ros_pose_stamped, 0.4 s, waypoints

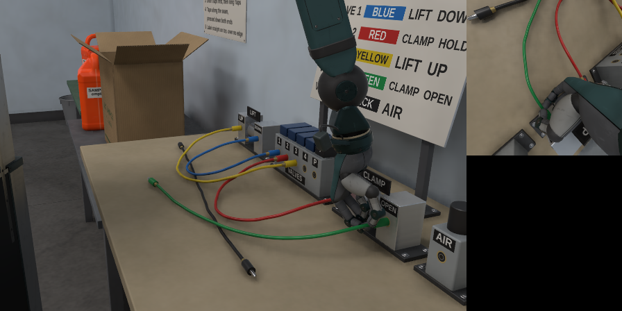R 619 -24 43, 54 -48 -69, -31 65 -70, 0, tips 18 38 106, 19 54 108, 7 45 63. Base. Camera 442 -747 406, -7 95 -32, 100 8 1
pose: {position: {x: 0.6186, y: -0.0240, z: 0.0433}, orientation: {x: -0.256, y: 0.883, z: -0.333, w: 0.209}}
gripper: {position: 0.0000}
thumb: {thumb_x: 0.0178, thumb_y: 0.0379, thumb_z: 0.1056}
index: {index_x: 0.0190, index_y: 0.0538, index_z: 0.1078}
middle: {middle_x: 0.0066, middle_y: 0.0446, middle_z: 0.0628}
base: {forward: 0.0000, left: 0.0000, turn_left: 0.000}

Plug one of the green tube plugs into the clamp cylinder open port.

pose: {position: {x: 0.6178, y: -0.0240, z: 0.0443}, orientation: {x: -0.256, y: 0.883, z: -0.333, w: 0.209}}
thumb: {thumb_x: 0.0200, thumb_y: 0.0564, thumb_z: 0.0932}
index: {index_x: 0.0231, index_y: 0.0349, index_z: 0.0941}
middle: {middle_x: 0.0066, middle_y: 0.0447, middle_z: 0.0627}
